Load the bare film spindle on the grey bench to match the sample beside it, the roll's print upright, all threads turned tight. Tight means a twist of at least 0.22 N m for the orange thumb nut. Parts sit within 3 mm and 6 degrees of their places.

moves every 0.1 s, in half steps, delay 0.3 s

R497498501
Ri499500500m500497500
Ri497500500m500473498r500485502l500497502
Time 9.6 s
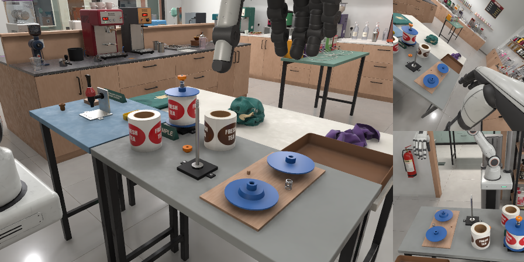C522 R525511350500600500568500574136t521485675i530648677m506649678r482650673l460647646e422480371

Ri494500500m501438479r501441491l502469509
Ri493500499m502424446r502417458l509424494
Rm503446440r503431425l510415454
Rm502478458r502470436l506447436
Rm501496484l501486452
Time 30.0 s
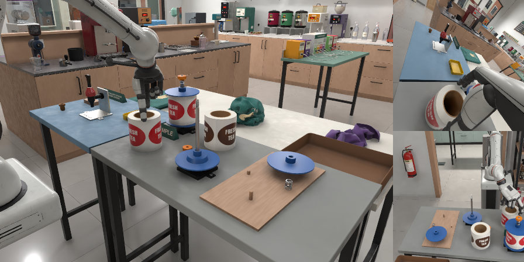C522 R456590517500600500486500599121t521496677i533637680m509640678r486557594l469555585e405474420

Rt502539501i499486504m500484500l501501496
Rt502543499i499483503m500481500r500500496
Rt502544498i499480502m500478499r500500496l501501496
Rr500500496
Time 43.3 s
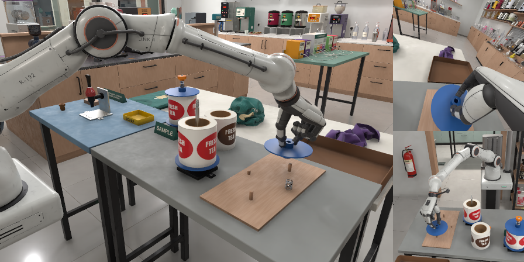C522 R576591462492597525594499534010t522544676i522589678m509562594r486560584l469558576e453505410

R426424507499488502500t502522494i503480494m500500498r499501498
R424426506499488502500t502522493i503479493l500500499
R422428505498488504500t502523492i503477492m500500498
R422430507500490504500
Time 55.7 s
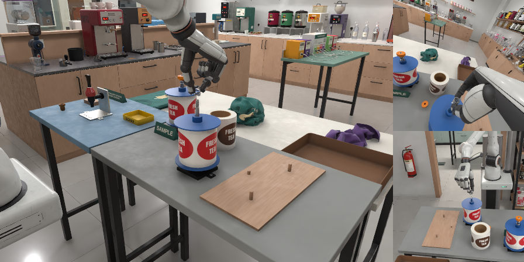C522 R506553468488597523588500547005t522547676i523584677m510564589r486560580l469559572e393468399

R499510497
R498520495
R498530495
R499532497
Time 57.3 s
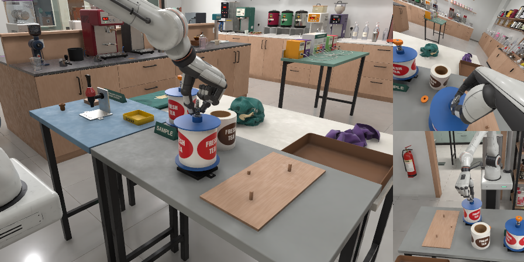C522 R506570467488597523588500547005t523547676i523584677m510564589r486561579l469559572e398468400

R498500499500506500500t500499500i500501500
R498500499500506500500t500499500i500501500
R498500499500506500500t500498500i500502500
R499496497500506500500t500498500i500502500
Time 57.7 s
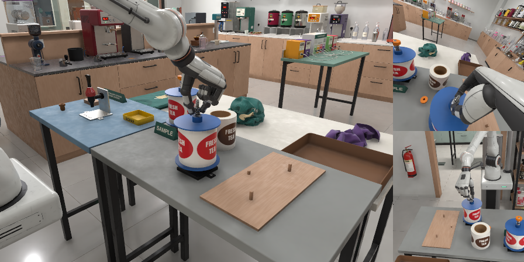C522 R506570467489596524590500544007t522546676i523585677m510564589r486561579l469559572e397468400

R500478494t500494500i499507500m500499502r500499502l500499502
R503456488500502500500t500488501i499513501m500500503r500496504
R505440487498506499500t500488501i499514501m499498510r500497508l501497507
R504438491497512501500t499492501m499500508r500499506l501498505
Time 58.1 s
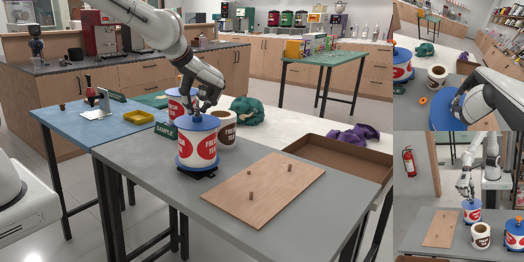C522 R507569467489596524592500540012t522543676i523588677m510564589r486560580l469559573e396468400

R500440506495520502500t499496500m499500509r500500504
R494444521493528501500m500500503r500500503l500500502
R488450534493532501500i500501500m500500503r500500503l500500502
R486456544493532501500m500500503r500500503l500500502
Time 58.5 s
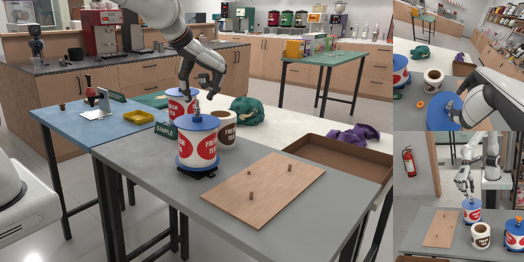C522 R507556466491597524595501531030t521531677i522602678m509563599r486558588l469556579e391467398

R485464552493534501500r500500503l501500502
R482470560492536503500m500500503r500500503l501500502
R480478565492536503500l501500503
R481486568493536501500
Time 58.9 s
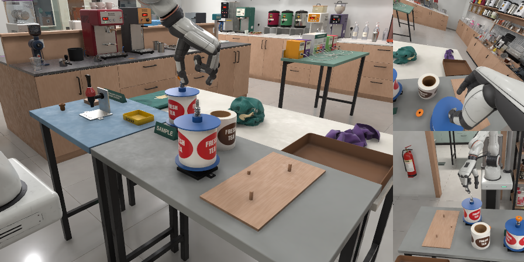C522 R505546474495598521600503506031t521530676i522604678m509562603r486557591l469556581e389467399

R479498567493536501500m500500501
R479508567492536503500
R479520567492536503500
R480532561492534503500
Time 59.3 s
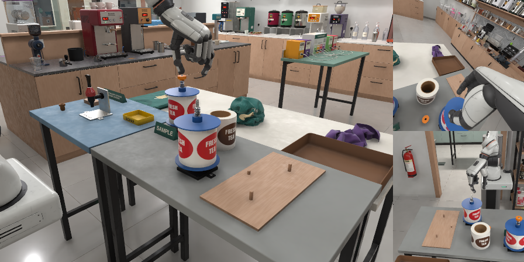C522 R501543489500599517597504477031t521530676i522604678m509562605r486557593l470556584e395469408

R480544554492534503500
R484552545494536504500
R487560538493536506500
R491564529494534504500
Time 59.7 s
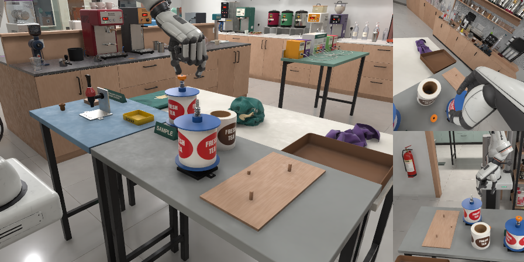C522 R498549502502599511587504451031t521530676i522604678m509562605r486557593l470556584e403475424

R494566519492534503500
R495566513494536504500
R496566509494536504500
R498566504494534504500
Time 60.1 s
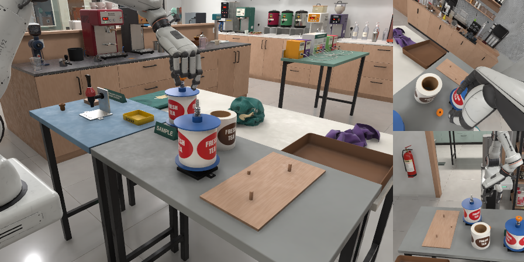C522 R496563508502600505570502429031t521530676i522604678m509562605r486557593l470556584e411485439

R500556500495526502500
R500540496497516501500
R500540494499508502500
R502556490
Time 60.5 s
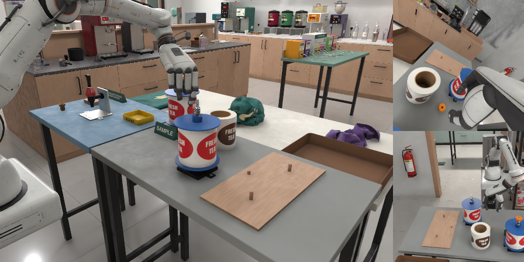C522 R495577510501600501550500413031t521530676i522604678m509562605r486557593l470556584e417497450

R503580486500500500500
R503594482
R504596480
R505590478
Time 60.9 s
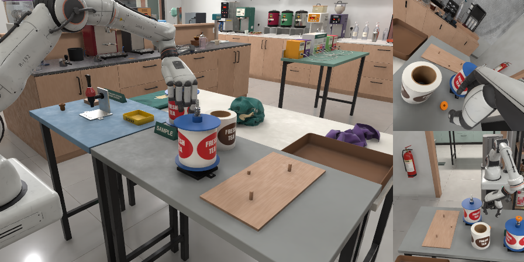C522 R496590508500600500546500411031t521530676i522604678m509562605r486557593l470556584e420500452

R504570480l500499500
R504542484
R502522490
hold
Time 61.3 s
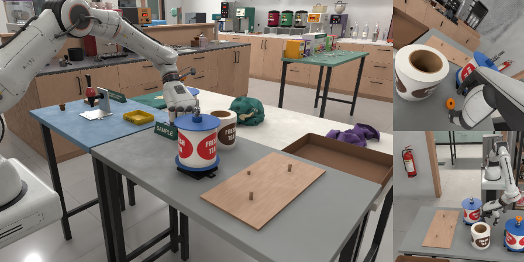C522 R497610504500600500547500412031t521530676i522604678m509562605r486557593l470556584e422504454

hold
hold
hold
R500512496t500502500i499497500
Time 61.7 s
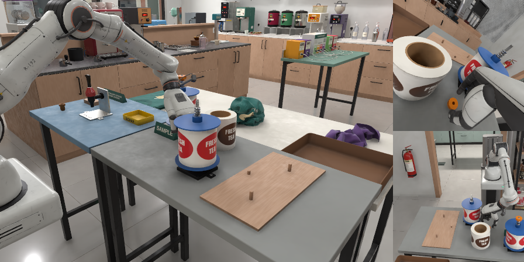C522 R497613503500600500547500412031t521530676i522604678m509562605r486557593l470555584e423504454

R500524496t500508500i499492500
R500528496t500511500i500488500
R499524497t500511500i501487500
R499514497t500509500i500494500
Rt500500499i500497499
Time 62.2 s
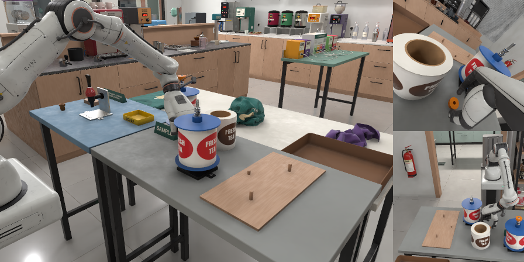C522 R497616503500600500547500412024t521535676i521599678m509562605r486557593l470555584e423506455

Rt501506498i501491497m500500497r500500498l500501498
R499500497t501512496i502484495m500499495r500500496l501501496
Rt502516496i502484495r500500496
Rt502517496i502484496m500500495r500500496l501501496
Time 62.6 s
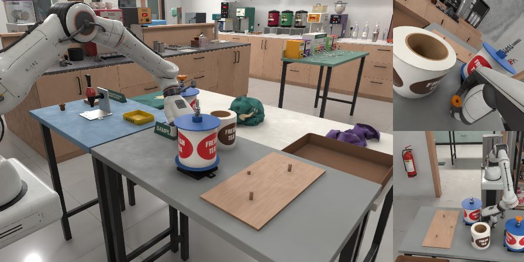C522 R497619503500600500547500412016t521540677i522593678m509562606r486557593l470555584e424507455

R499496497m500500495r499500496l501501497
R499480497r499500496l501501497
R500462500m500500496r500501496l500501497
R497444507t501516496m500500496r500501496l500501497
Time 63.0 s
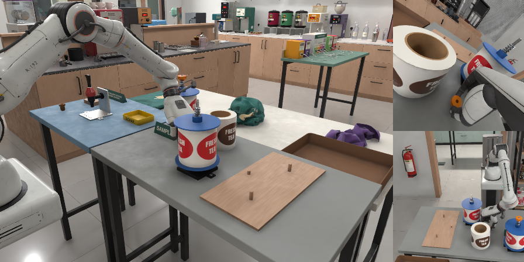C522 R497619503500600500547500412014t521540676i522591678m509562599r486557588l470557579e424506455

R493432517
R493412523m500500496r500501497l500501497
R492404525
R494404521m500501497r499502498
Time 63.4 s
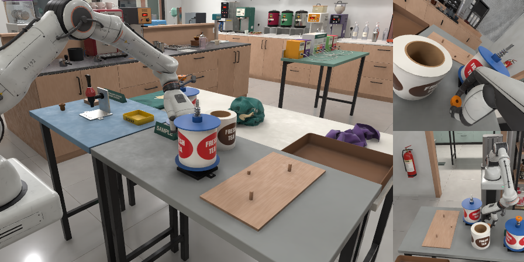C522 R497610504500600500547500412014t522540676i522591678m509562594r486558583l470558575e422503453

R495412517499498502500
R495430511499486502500m500502499r499502499
R498442506500472500500
R497446501500464500500
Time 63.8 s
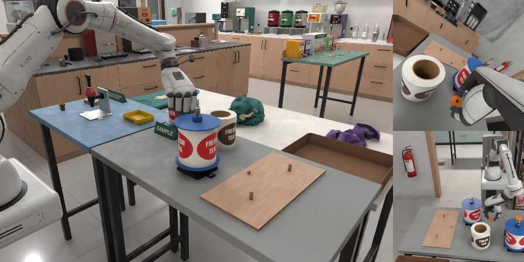C522 R495590510501600500547500412015t521540676i522591678m509563590r486559581l469559573e419500453

R498446499500464500500
R499448497501464498500
R502448494501462498500
R503448488500464500500
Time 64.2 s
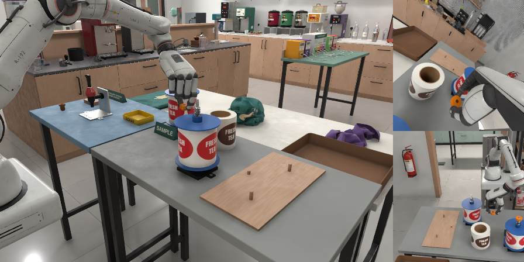C522 R495577511500600500565500424015t521541676i521591678m509564589r485560580l469559573e414492447

R502450484500466500500
R504452480500464500500
R507454473501464498500
R507458466503464499500
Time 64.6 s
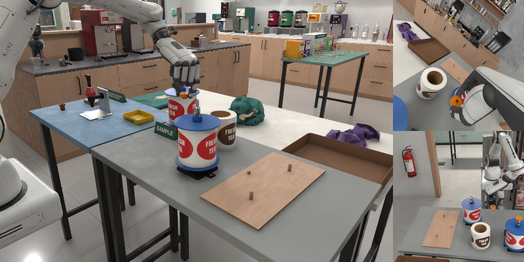C522 R495566510500600500583500445015t521541676i521591678m509564589r485560580l469559573e409483437

R509464463502464501500
R512470455500464500500
R513478453500466500500
R511482451503466499500
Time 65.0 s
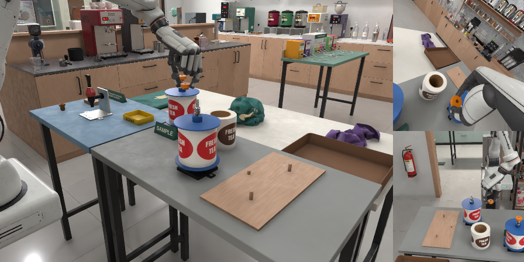C522 R496557504500600500596500471015t521540676i521591678m509564589r485560580l469559573e403475424

R512486449503464499500
R511492446500464500500
R512496449500464500500
R513498447501464498500
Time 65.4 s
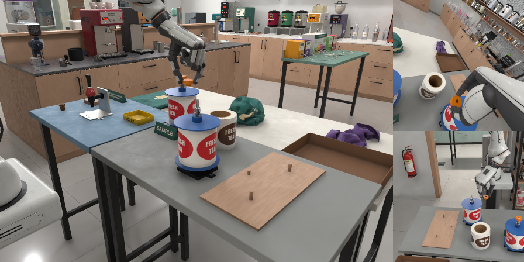C522 R499552495500600500600500498015t521541676i521591678m509564589r485560580l469559573e398470412

R513500447503466499500
R512504449502466501500
R512506449500464500500
R511506451500464500500
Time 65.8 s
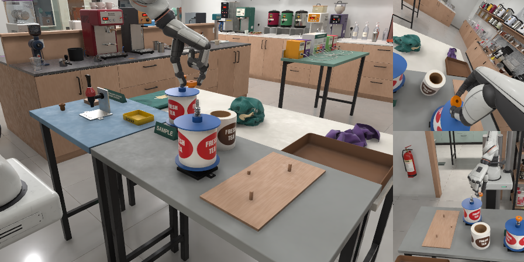C522 R502552483500600500597500526015t521541676i521591678m509564589r485560580l469559573e393468404

R511508453500466500500
R509506461502472501500
R507504473502480501500
R503502488
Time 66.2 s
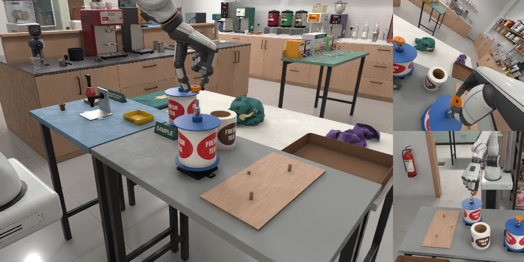C522 R505554473500600500586500551015t521541676i521591678m509564589r485560580l469559573e392467400

hold
hold
hold
hold
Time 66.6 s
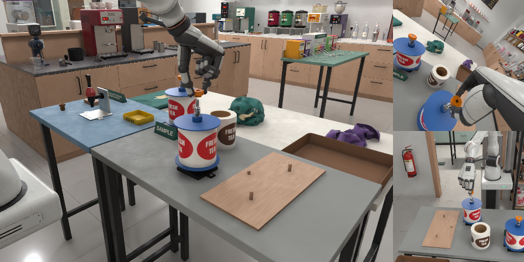C522 R506555468500600500579500561015t521541676i521591678m509564589r485560580l469559573e392467400

R496502498
R494506498
R496508498
R498508499
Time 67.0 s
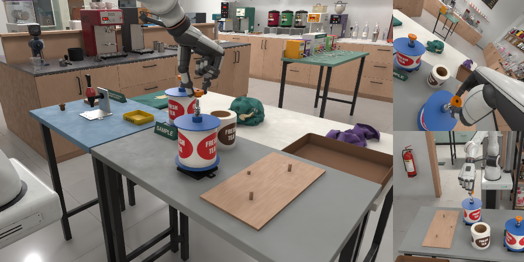C522 R506555468500600500579500561015t521541676i521591678m509564589r485560580l469559573e392467400

R498510499
R498510499
R498510499
R499510497
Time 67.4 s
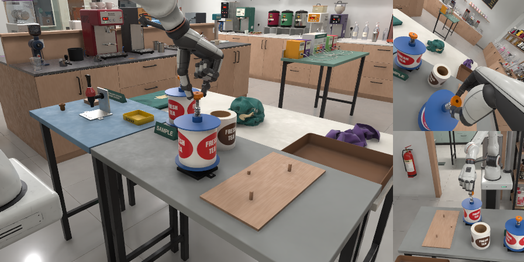C522 R506557468500600500579500561015t521541676i521591678m509564589r485560580l469559573e393468400

R499508497
R499508497
R498510499
R498510499
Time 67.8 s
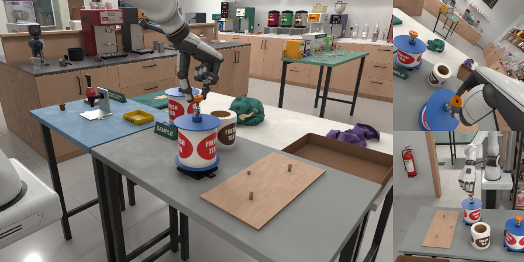C522 R506560468500600500579500561015t521541676i521591678m509564589r485560580l469559573e393468400

R498508499
R498508499
hold
R498498499
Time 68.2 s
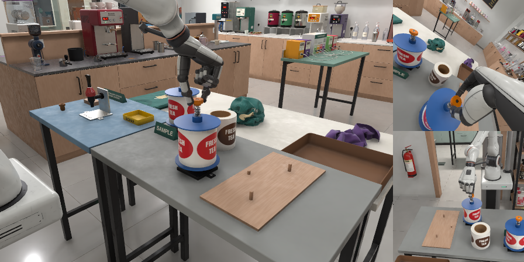C522 R506562468500600500579500561015t521541676i521591678m509564589r485560580l469559573e394468400

hold
hold
hold
hold
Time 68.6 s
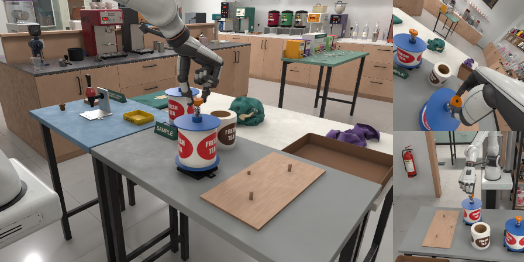C522 R506562468500600500579500561015t521541676i521591678m509564589r485560580l469559573e394468400

hold
R492500493t500511497i502488497
R487502488t500503499i500496499
R486504486t500498500i500499500
R485504483t500496501i500498500
R492506471t500495501i501497499
R498506458t500496500i501495498
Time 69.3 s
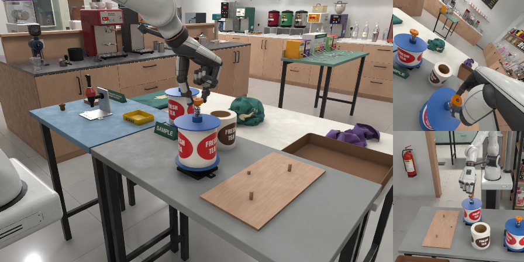C522 R505562467501600501579499561016t521543675i521597679m509564589r485560580l469559573e392467399

R486506449t500497500
R467504454i502490498
R443502475i502489498
R431500504i502490499r501500500l499500500
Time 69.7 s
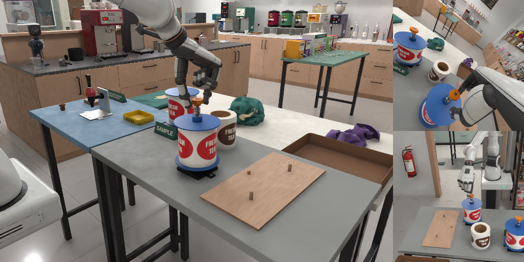C522 R504562460501600501579499561025t521537676i520604679m509564589r485560580l469559573e389467397

R451500541
R487500564i500502501m500497504r501499502l500498503
R526500552i499505500m500499505r500497509l501499504
R550500527t500499500i499504500m500499510l502498508
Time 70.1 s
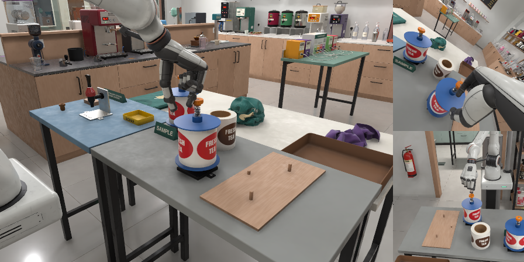C522 R492563461501600501580499561020t521537676i522592677m509564589r486560580l468559573e380467394

R552498500m500500508r499499504
R546498478i498506501m499501505r499500503l500500504
R533498457i498504501m499500503r500500503l500500502
R517500448i498497500m500500503r500500503
